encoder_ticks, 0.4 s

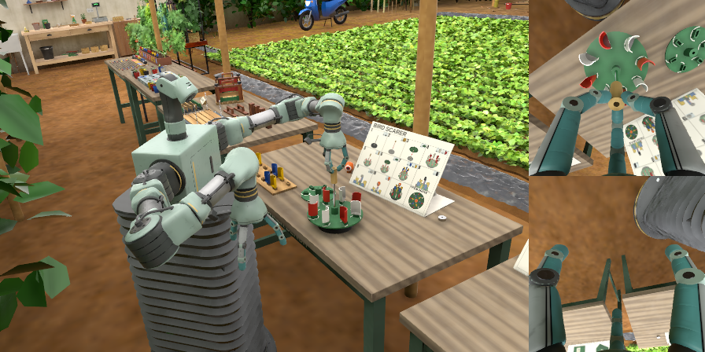R joints 102 62 -77 126 -121 133 108, 368 -291 277, 1 0 -100, -1 100 0, 142, tips 0 -82 147, 71 41 147, -71 41 147. L joints 95 53 -79 104 -131 131 139, 475 302 244, 0 1 -100, -71 70 1, 17, tips 0 15 146, 15 -9 146, -15 -8 146. Torso joints 321. Base. Camera 762 -1210 942, -32 85 -42, 95 31 -9
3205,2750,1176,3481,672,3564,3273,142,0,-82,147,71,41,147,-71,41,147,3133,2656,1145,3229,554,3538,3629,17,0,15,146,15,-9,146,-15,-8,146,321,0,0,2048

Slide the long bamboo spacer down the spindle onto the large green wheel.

3205,2750,1176,3481,672,3564,3273,142,0,-82,147,71,41,147,-71,41,147,3022,2668,1162,3256,532,3449,3684,2,0,0,139,-2,3,135,3,4,135,321,0,0,2048
